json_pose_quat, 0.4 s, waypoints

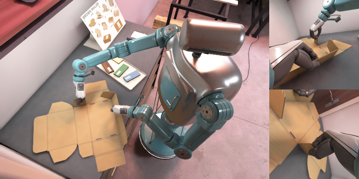R 647 -120 60, 38 2 -93, -3 100 1, 0, tips 15 36 123, 21 50 124, 5 49 124. L 436 -24 56, 13 -56 -82, -97 9 -21, 0, tips 14 -33 123, 21 -44 122, 5 -46 122. Base. Camera 499 443 957, -19 -52 -83, -96 26 5
{"right": {"position": [0.647, -0.120, 0.060], "rotation": [0.193, -0.011, 0.981, 0.009], "gripper": 0.000, "thumb": [0.015, 0.036, 0.123], "index": [0.021, 0.050, 0.124], "middle": [0.005, 0.049, 0.124]}, "left": {"position": [0.436, -0.024, 0.056], "rotation": [0.139, 0.619, -0.726, 0.266], "gripper": 0.000, "thumb": [0.014, -0.033, 0.123], "index": [0.021, -0.044, 0.122], "middle": [0.005, -0.046, 0.122]}, "base": [0.000, 0.000, 0.000]}

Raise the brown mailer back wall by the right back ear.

{"right": {"position": [0.624, -0.118, 0.068], "rotation": [0.335, -0.023, 0.942, 0.009], "thumb": [0.016, 0.046, 0.119], "index": [0.020, 0.043, 0.121], "middle": [0.005, 0.046, 0.122]}, "left": {"position": [0.440, -0.031, 0.053], "rotation": [0.153, 0.640, -0.710, 0.250], "thumb": [0.019, -0.062, 0.111], "index": [0.019, -0.033, 0.116], "middle": [0.005, -0.035, 0.114]}}
